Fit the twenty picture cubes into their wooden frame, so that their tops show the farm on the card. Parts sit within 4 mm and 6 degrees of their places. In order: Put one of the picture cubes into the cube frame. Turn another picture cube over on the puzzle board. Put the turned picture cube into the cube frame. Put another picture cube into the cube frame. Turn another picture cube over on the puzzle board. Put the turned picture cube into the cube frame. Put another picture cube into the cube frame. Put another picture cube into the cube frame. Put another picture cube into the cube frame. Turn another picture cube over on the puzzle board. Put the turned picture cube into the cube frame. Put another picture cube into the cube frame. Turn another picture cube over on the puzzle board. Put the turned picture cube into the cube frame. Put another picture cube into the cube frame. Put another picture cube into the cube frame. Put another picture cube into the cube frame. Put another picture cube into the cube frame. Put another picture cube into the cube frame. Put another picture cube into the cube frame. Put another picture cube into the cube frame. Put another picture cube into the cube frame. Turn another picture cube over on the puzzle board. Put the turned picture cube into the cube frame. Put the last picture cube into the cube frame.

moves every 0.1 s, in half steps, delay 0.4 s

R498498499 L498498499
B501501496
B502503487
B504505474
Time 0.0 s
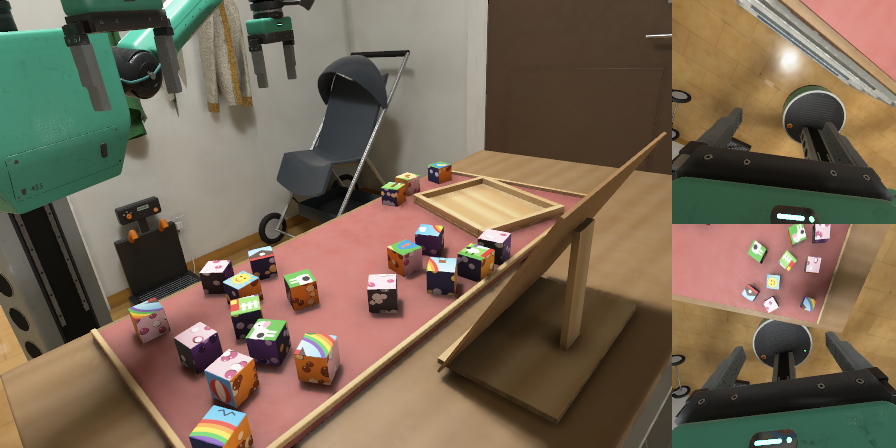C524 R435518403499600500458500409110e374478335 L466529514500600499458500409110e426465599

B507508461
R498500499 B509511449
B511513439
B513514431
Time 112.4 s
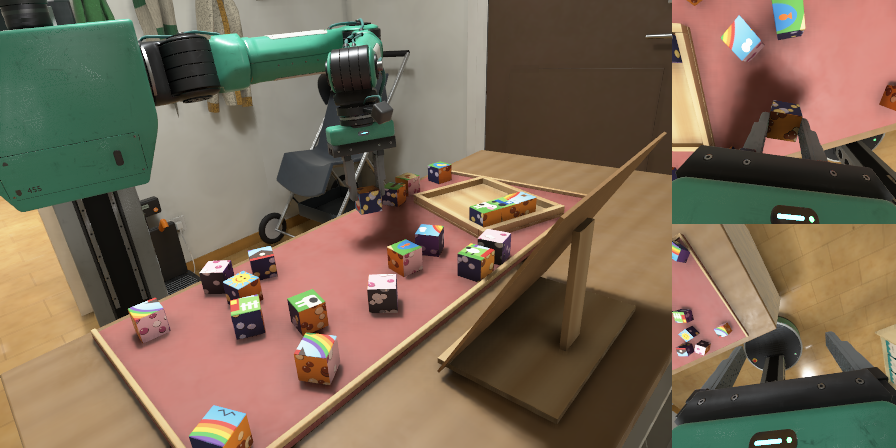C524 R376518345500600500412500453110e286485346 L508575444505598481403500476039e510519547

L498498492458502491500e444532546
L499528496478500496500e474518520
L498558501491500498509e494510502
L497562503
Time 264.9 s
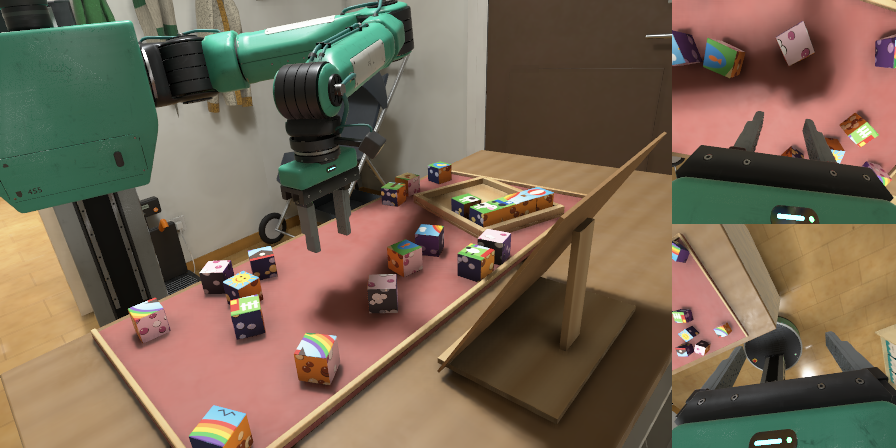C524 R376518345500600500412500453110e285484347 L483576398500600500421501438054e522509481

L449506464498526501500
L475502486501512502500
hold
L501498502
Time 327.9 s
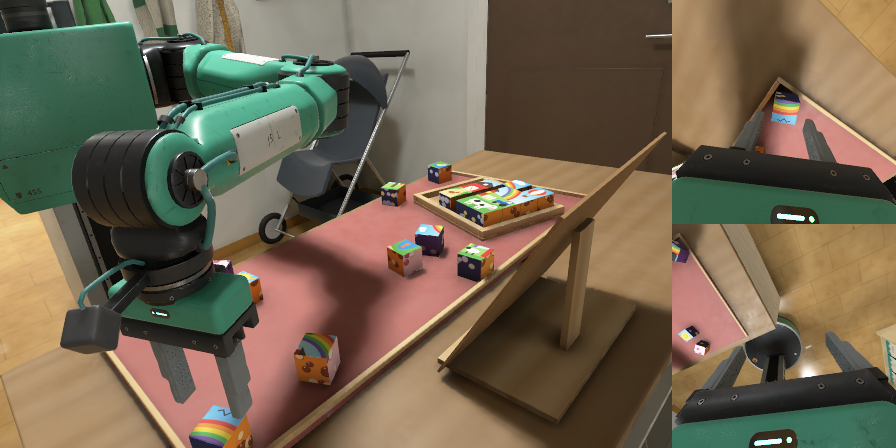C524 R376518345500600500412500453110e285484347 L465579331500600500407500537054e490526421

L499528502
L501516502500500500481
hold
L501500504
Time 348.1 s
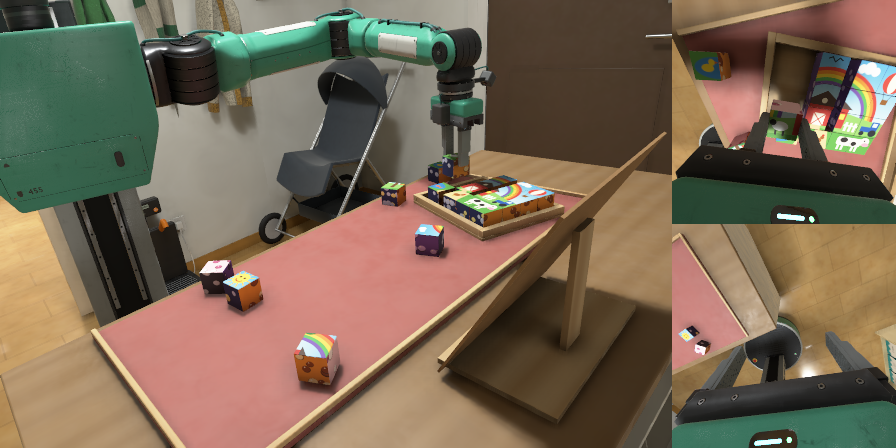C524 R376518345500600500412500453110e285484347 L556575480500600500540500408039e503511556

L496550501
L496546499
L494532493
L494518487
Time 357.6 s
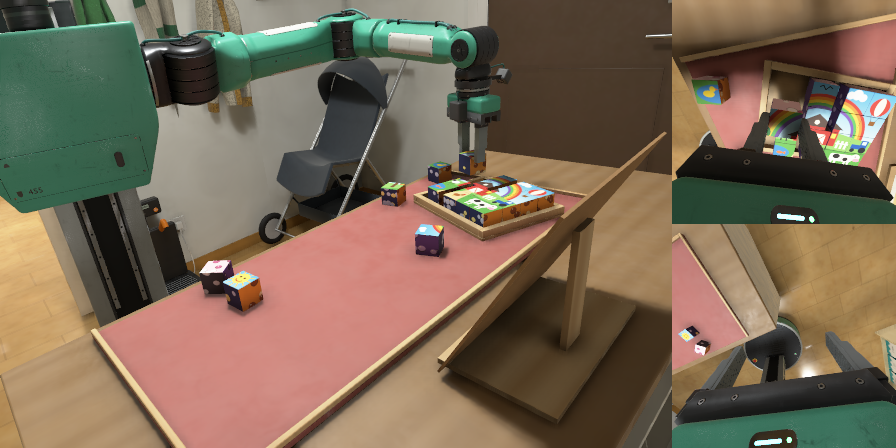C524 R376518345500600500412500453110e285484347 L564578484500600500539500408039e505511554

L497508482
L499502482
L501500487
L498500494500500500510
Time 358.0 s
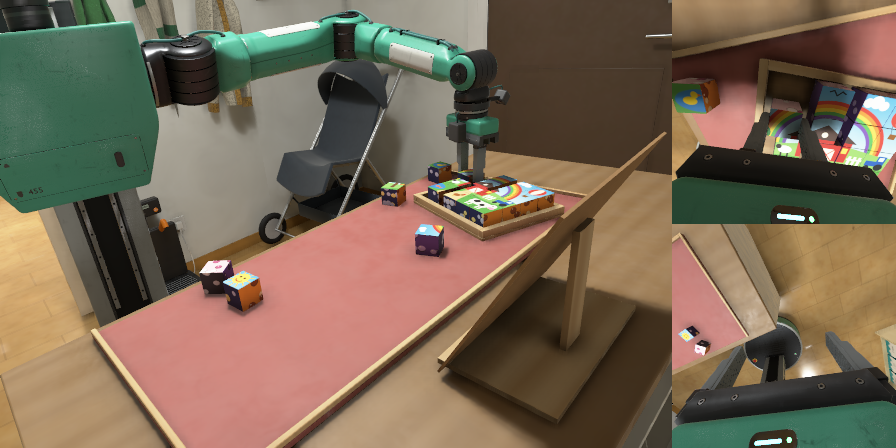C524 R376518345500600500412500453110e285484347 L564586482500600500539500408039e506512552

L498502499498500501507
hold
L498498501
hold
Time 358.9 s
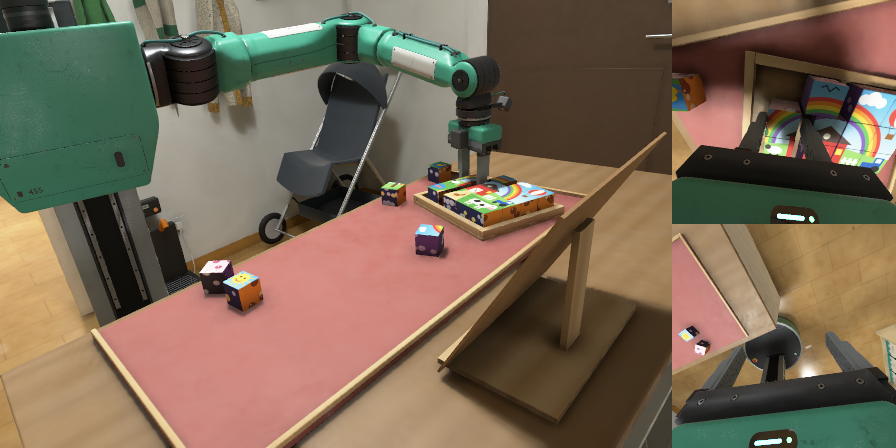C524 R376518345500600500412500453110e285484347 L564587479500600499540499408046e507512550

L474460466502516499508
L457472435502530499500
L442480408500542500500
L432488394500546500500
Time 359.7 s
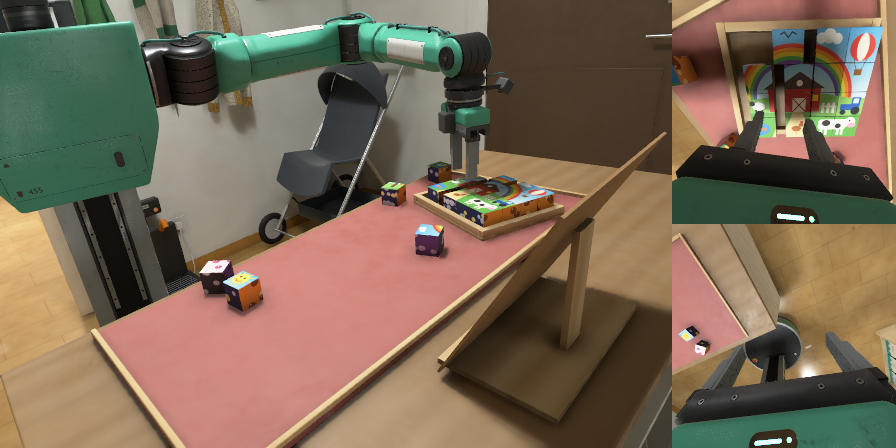C524 R376518345500600500412500453110e285484347 L551576458500600500508500400054e511515544

L433510398500544500500
L447510419498536501500
L465512449498524501500
L483506478
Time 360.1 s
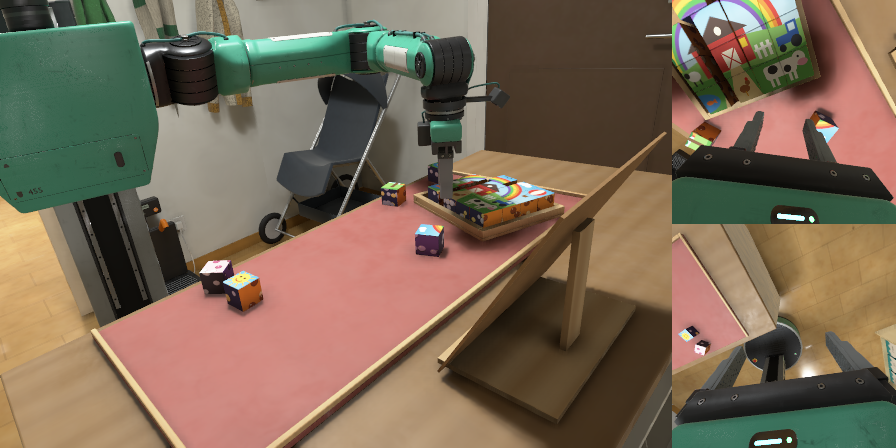C524 R376518345500600500412500453110e285484347 L539576439500600501478501403054e518520529

hold
L498498501500500500500
hold
L498500501
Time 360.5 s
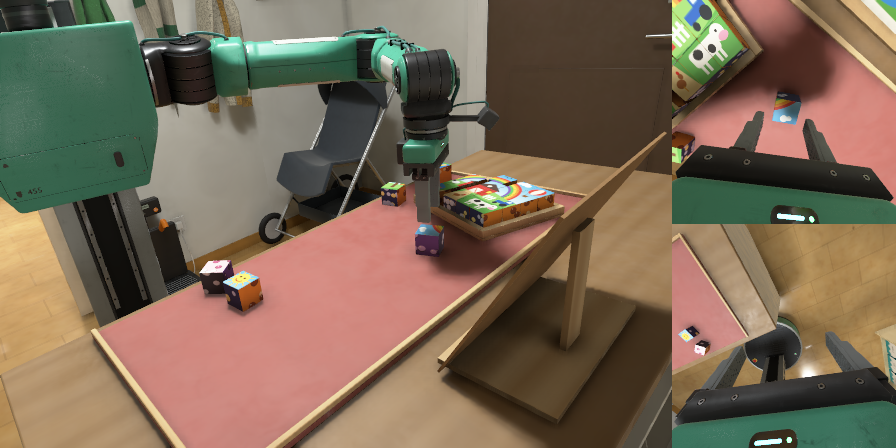C524 R376518345500600500412500453110e285484347 L532579426500600500460500408054e521522518

L499516502
L501534504500502500500
L501540504
L500538500
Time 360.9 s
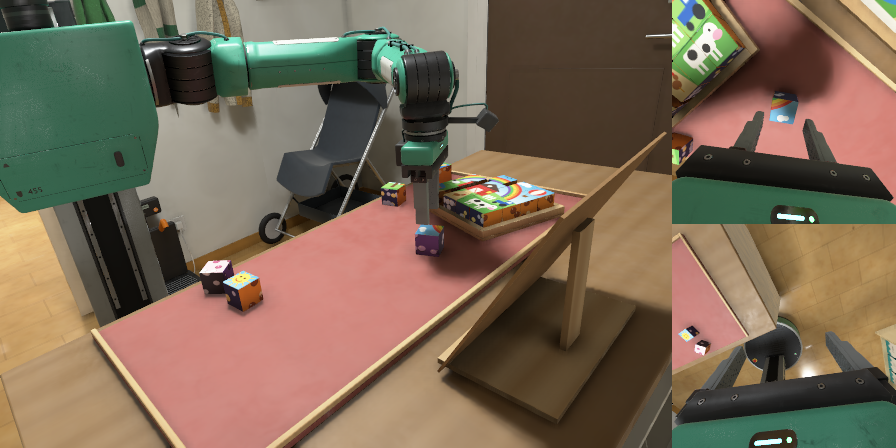C524 R376518345500600500412500453110e285484347 L532579426500600500460500409054e521523518

L498526501
L498514501500500500481
hold
L498500501
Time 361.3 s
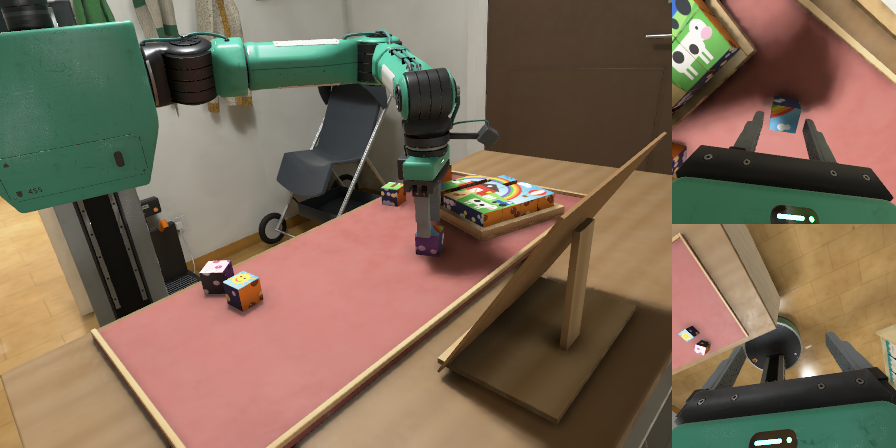C524 R376518345500600500412500453110e285484347 L532588426500600500459500409054e521524518

hold
L498496501
L498480501
L498460501
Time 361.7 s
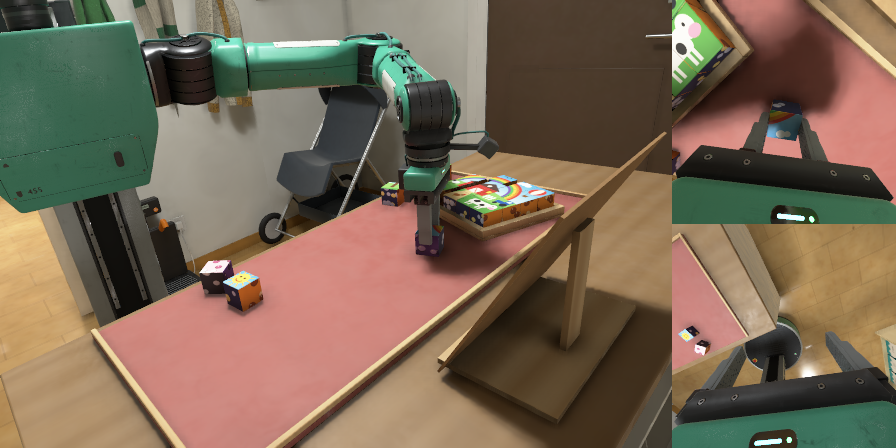C524 R376518345500600500412500453110e285484347 L532589426500600500459500409039e521525518

L499440502
L499432502499502498500
L506444513499514498500
L516462529500530500500
L536474555501558502500
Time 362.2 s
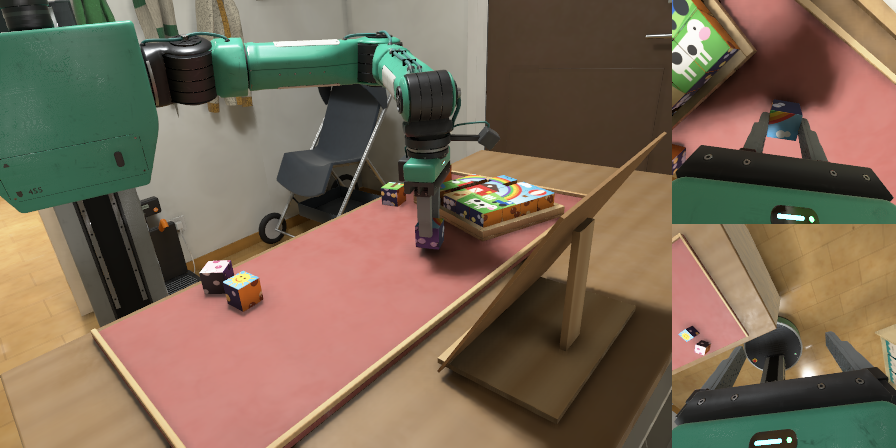C524 R376518345500600500412500453110e285484347 L532582426500600500459500409039e521523518

L550480576501580502500
L557488588501592502500
L557492588500594500500
L559496587502596499500
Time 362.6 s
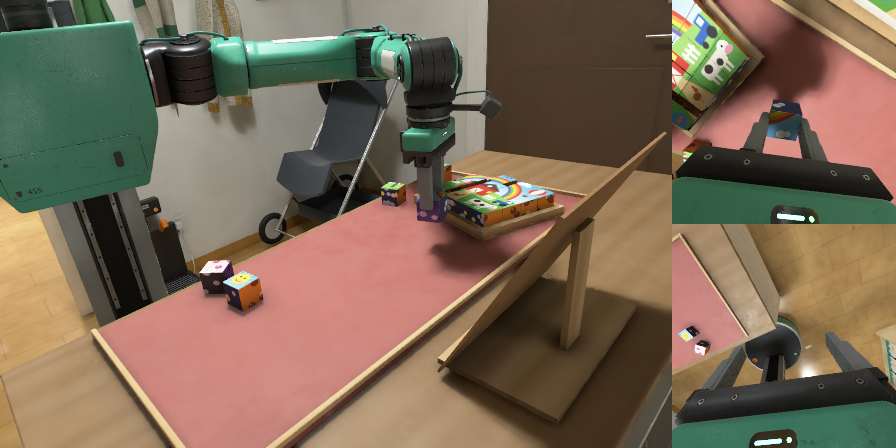C524 R376518345500600500412500453110e285484347 L536573432500600500439500421039e520521524

L557498586502594499500
L557498586500594500500
L557496588500596500500
L557496588501596502500e483494536
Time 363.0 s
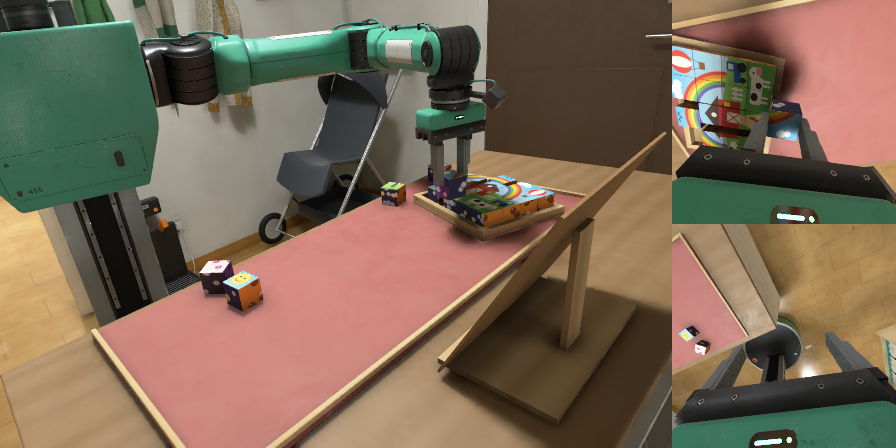C524 R376518346500600500412500453110e285484347 L550572453500600500401500484039e515517537

L557498586501594502500e483496529
L556504584500594500500e486498525
L556508582500592500500
L543508565500572500500
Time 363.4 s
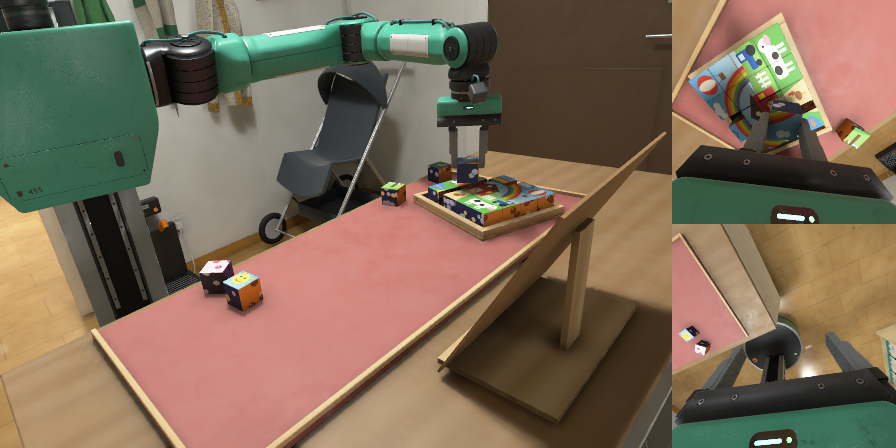C524 R376518346500600500412500453110e285484347 L561572469499600500409500542039e510514546

L527506545501548498500
L510502520501524498500
L502498506
L498496501
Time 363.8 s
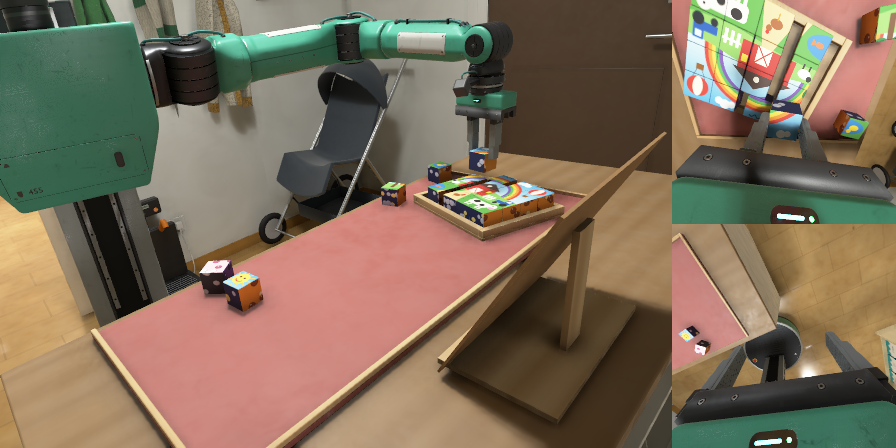C524 R376518346500600500412500453110e285484347 L572574485499600500451500587039e507513551

hold
L498500501
L498514501
L498528499
L493534496
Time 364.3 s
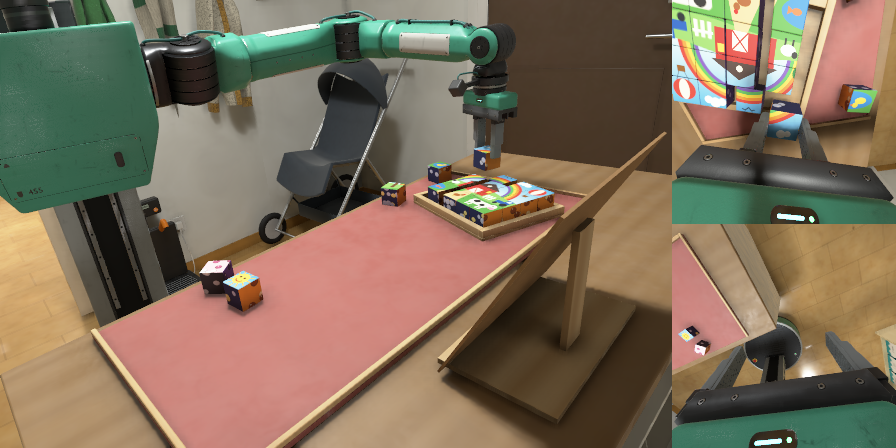C524 R376518345500600500412500453110e285484347 L574574488500600500460500592039e507513551

L488530495
L489518497
L492512500
L496516501
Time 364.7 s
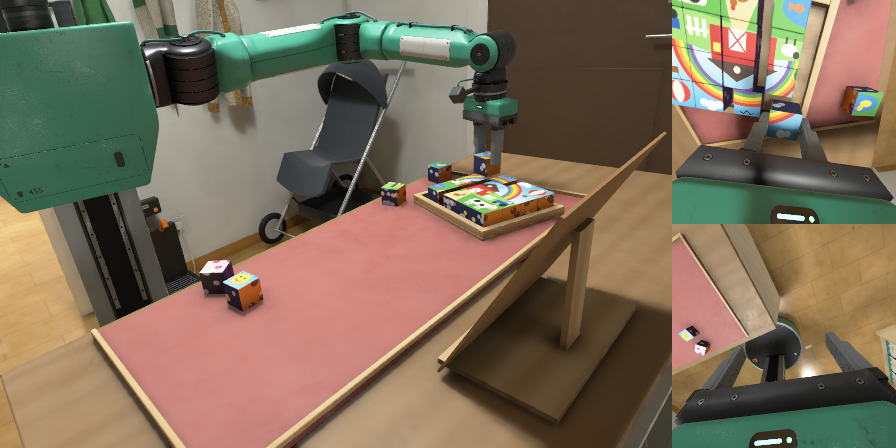C524 R376518345500600500412500453110e285484347 L574580487500600500460499592039e507513551

L496522499
L500516494
L503506487
L504500484
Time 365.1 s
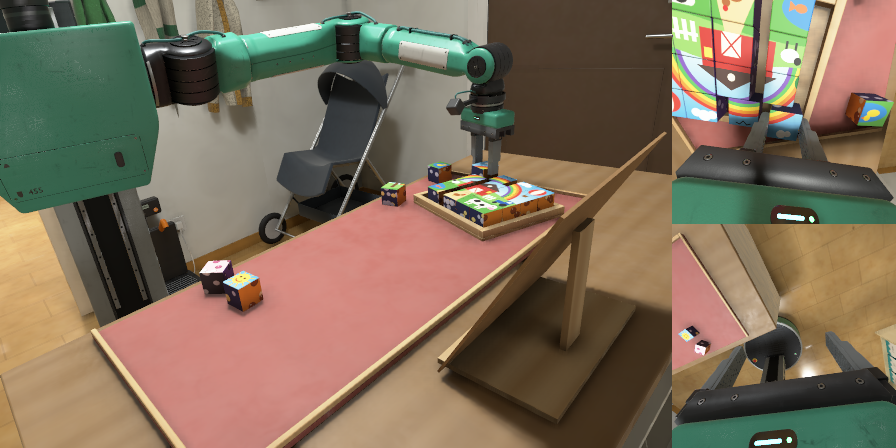C524 R376518346500600500412500453110e285484347 L573585487500600501460500592039e507513550

L504498484
L501498489
L498500494
hold
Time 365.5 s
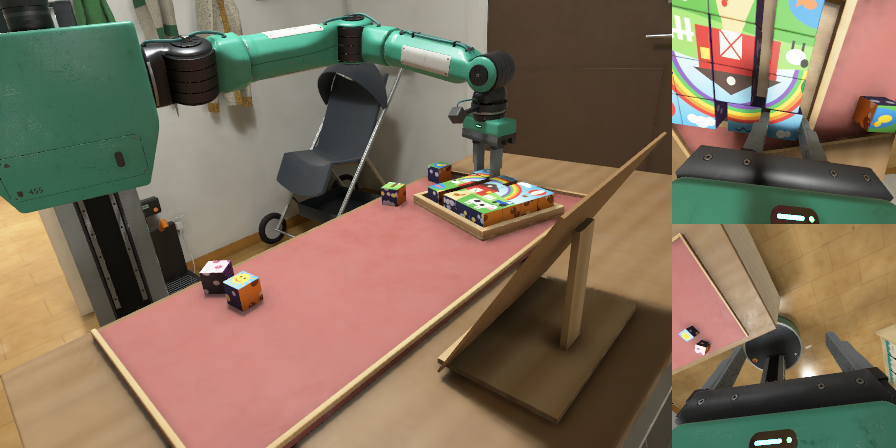C524 R376518345500600500412500453110e285484347 L574587484500600501460499592039e509514548

hold
hold
L498500501500500500510
L498500501500500500507
L498494501
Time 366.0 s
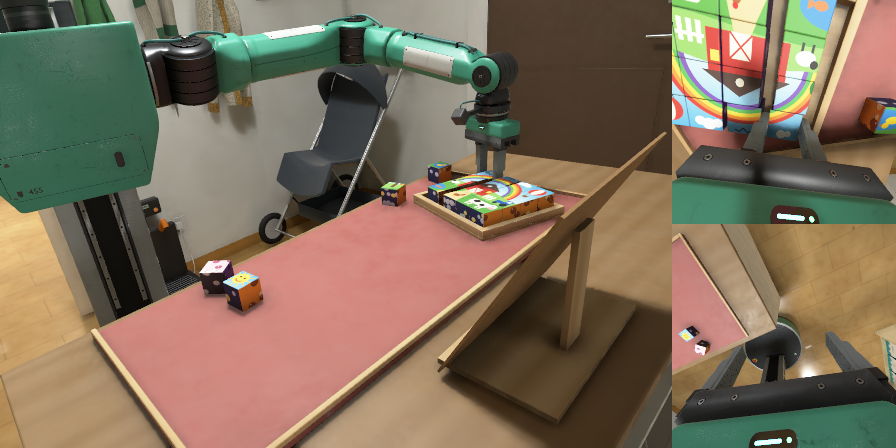C524 R376518346500600500412500453110e285484347 L574587483500600501460500592039e509514547

L497470503
L495446505500498500500
L489446513500486500500
L483462521500468500508
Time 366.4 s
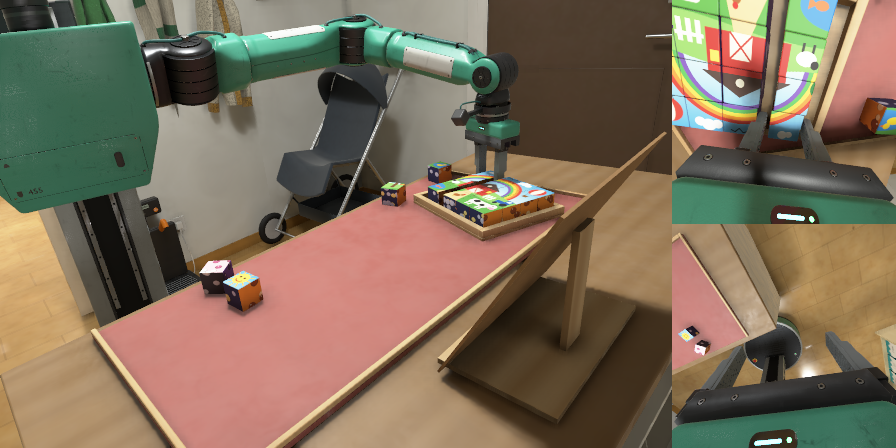C524 R376518345500600500412500453110e285484347 L574587483500600501460499592046e510514547

L473474538499440498500
L464480551499416498500e467486546
L458488559499404498500e460490552
L456494560500400500500
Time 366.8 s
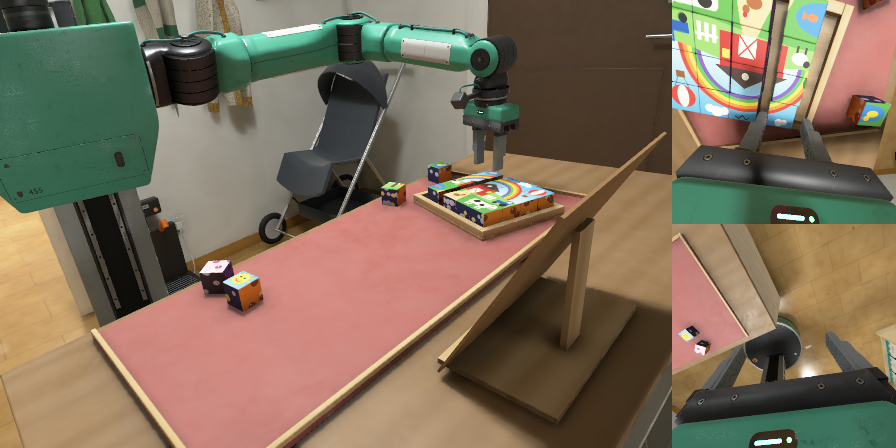C524 R376518345500600500412500453110e285484347 L572578486500600500446500584054e507513550

L457498562500400500500
L456500560500402500500
L456504560500402500500
L458508557500404500500
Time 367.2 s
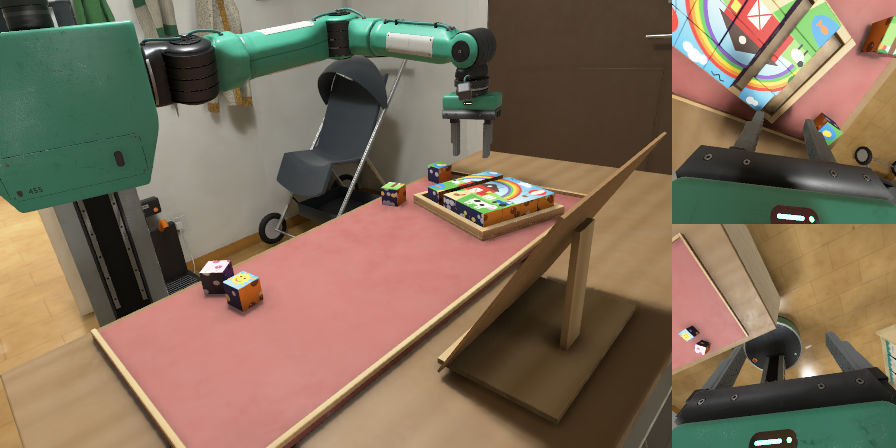C524 R376518346500600500412500453110e285484347 L564576498500600500405500530054e499509561

L467510544500426500500e466490528
L477510529500452500500e478500518
L489506513500476500500e493504506
Le500500500
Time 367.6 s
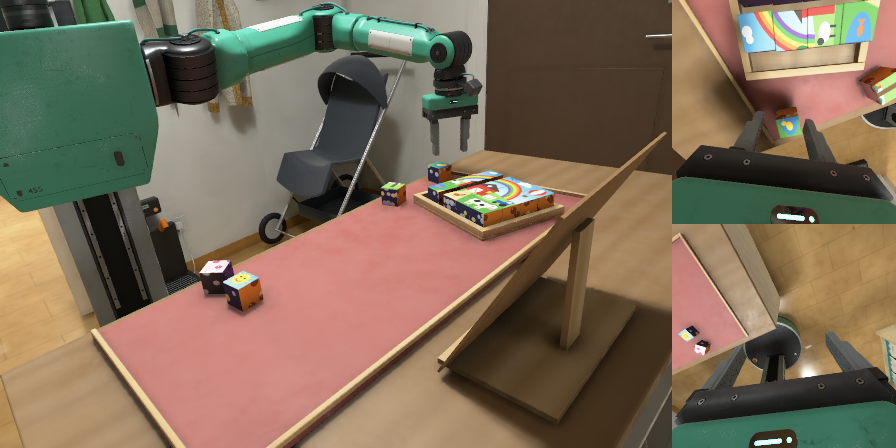C524 R376518346500600500412500453110e285484347 L556577509500600500405500469054e489504570

hold
hold
L499514502500502500500
L499534504
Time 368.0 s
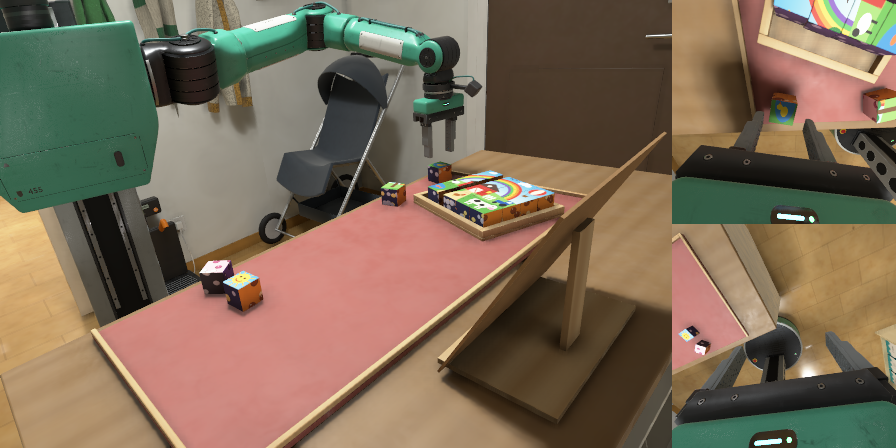C524 R376518345500600500412500453110e285484347 L554579513500600500414500448054e486504573

L499542504500502500500
L499538502
L498526501
L496514501
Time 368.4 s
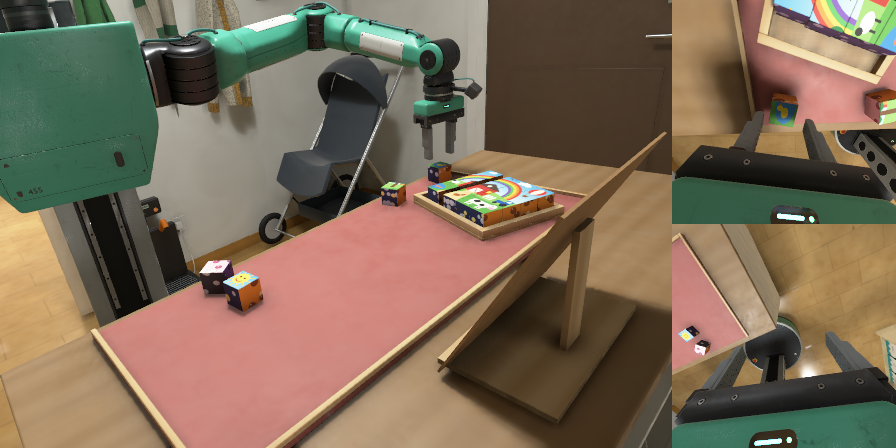C524 R376518345500600500412500453110e285484347 L554584513500600500414500449054e487504572

hold
L498500501
L498498501
L498498501500500500481
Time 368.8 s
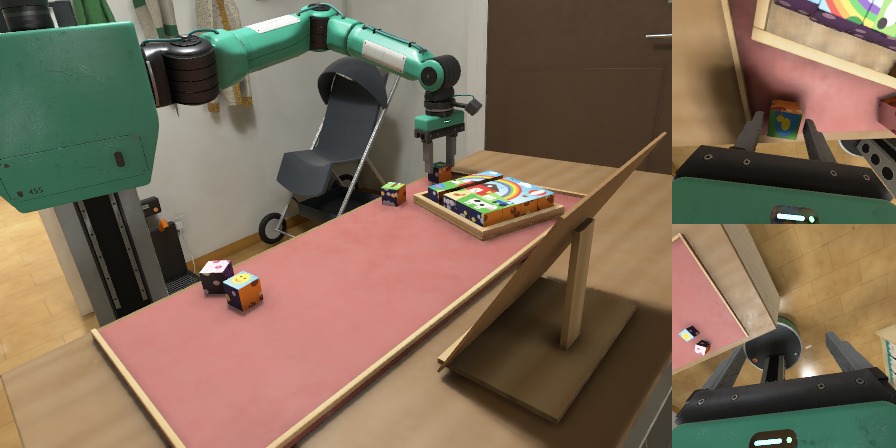C524 R376518345500600500412500453110e285484347 L554589513500600500414500450054e488505571

hold
hold
hold
L498486501
L498468501
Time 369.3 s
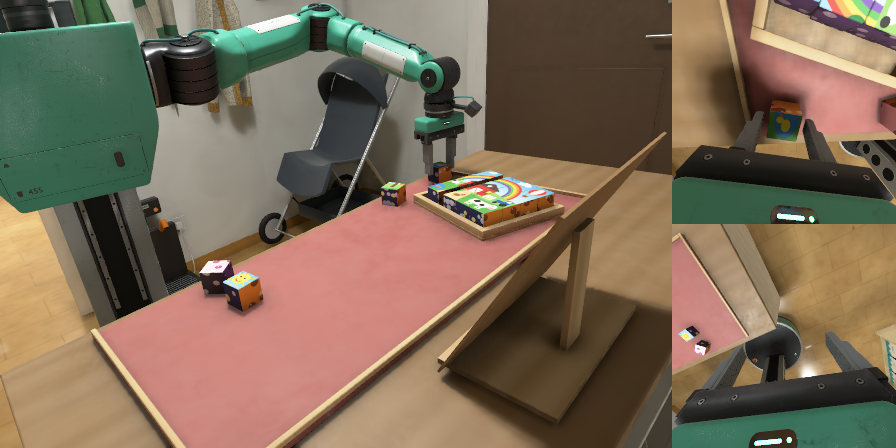C524 R376518345500600500412500453110e285484347 L554589513500600500414500449040e488505571

L498448501
L496434501
L496436493
L492450477500502500500
